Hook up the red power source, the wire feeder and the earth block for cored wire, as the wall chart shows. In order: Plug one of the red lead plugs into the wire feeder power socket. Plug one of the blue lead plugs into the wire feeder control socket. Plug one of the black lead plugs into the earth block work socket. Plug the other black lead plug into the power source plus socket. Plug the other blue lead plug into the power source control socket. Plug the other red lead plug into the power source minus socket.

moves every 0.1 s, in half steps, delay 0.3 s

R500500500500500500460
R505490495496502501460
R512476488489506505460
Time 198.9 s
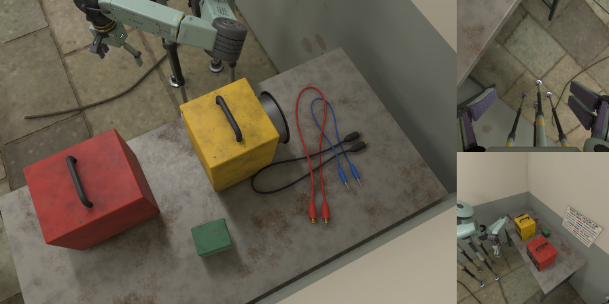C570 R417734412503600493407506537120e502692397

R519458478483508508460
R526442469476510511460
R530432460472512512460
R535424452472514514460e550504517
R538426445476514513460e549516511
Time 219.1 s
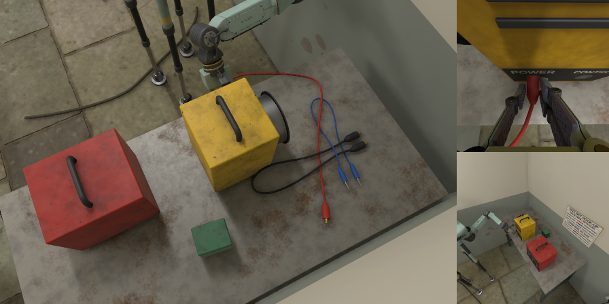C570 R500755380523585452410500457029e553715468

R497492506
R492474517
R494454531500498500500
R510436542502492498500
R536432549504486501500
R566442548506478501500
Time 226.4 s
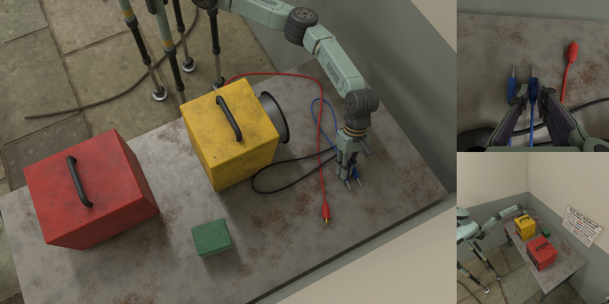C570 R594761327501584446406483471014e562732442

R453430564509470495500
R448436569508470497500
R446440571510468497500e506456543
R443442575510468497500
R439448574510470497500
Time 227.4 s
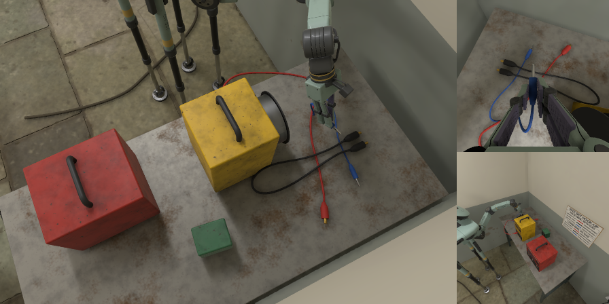C570 R572725358529588463428494431014e566707463

R424488580504488501500e498482532
R424492580504490499500e498484532
R424496580504492499500
R422500578502494500500
R419504577
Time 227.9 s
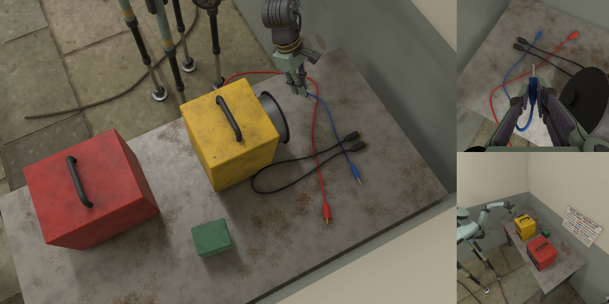C570 R553719379536589471439498421014e565699474

R417506575502498500500
R412512564502500498500e492482503
R408518554502504498500e489482488
R402528537502510500500e486480472
R399538518502514500500e482476457
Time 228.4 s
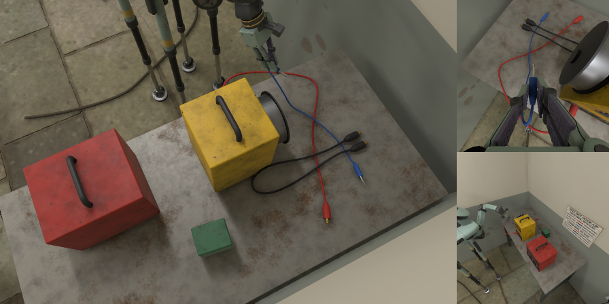C570 R532720400539588472443499418014e564695482

R402546494500518500500e478478440
R407554473500522500500
R416556454500526502500e478508410
R423556443498526502500e484532397
R426558435498528502500e479530402
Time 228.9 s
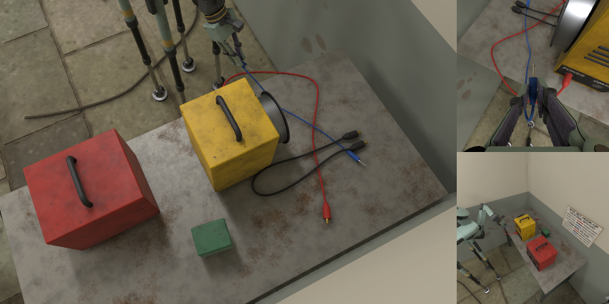C570 R507728407539587469436501423014e559689473

R430556436498528502500e477538408
R430556436498528502500e475554406
R434554436496526501500e473548419
R443546446496522501500
R453536457498518502500
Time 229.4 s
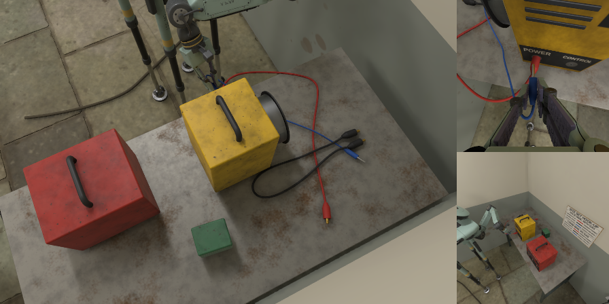C570 R487743392531586461420501440014e553693448

R466526469498514502500
R477518479498510500500
R488508488
hold
hold
